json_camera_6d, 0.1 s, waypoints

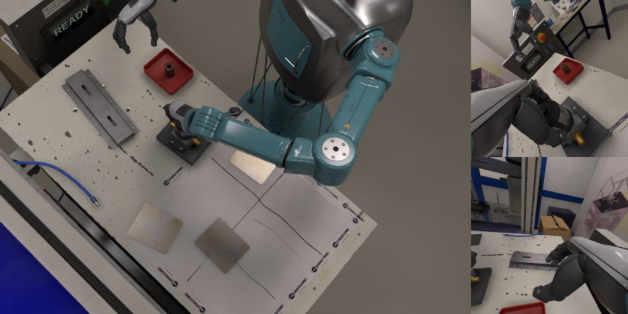R -253 -298 1313, 7 73 68, -95 26 -17, 56, tips 15 12 125, 21 82 126, 4 82 125. L -134 -85 1315, -7 35 93, 70 68 -20, 60, tips 15 -9 125, 21 -84 126, 4 -84 126. Base. Camera 1324, 8 -34 -94
{"right": {"position": [-0.253, -0.298, 1.313], "rotation": [0.299, 0.636, -0.711, -0.951, 0.257, -0.171], "gripper": 0.056, "thumb": [0.015, 0.012, 0.125], "index": [0.021, 0.082, 0.126], "middle": [0.004, 0.082, 0.125]}, "left": {"position": [-0.134, -0.085, 1.315], "rotation": [0.707, -0.643, 0.296, 0.704, 0.681, -0.202], "gripper": 0.060, "thumb": [0.015, -0.009, 0.125], "index": [0.021, -0.084, 0.126], "middle": [0.004, -0.084, 0.126]}, "base": [0.000, 0.000, 0.000]}

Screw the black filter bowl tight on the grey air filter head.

{"right": {"position": [-0.253, -0.298, 1.312], "rotation": [0.300, 0.636, -0.711, -0.951, 0.256, -0.172], "gripper": 0.056, "thumb": [0.015, 0.011, 0.125], "index": [0.021, 0.082, 0.126], "middle": [0.004, 0.082, 0.125]}, "left": {"position": [-0.134, -0.086, 1.314], "rotation": [0.328, -0.876, 0.352, 0.941, 0.334, -0.045], "gripper": 0.060, "thumb": [0.015, -0.009, 0.125], "index": [0.021, -0.084, 0.126], "middle": [0.003, -0.085, 0.126]}, "base": [0.000, 0.000, 0.000]}
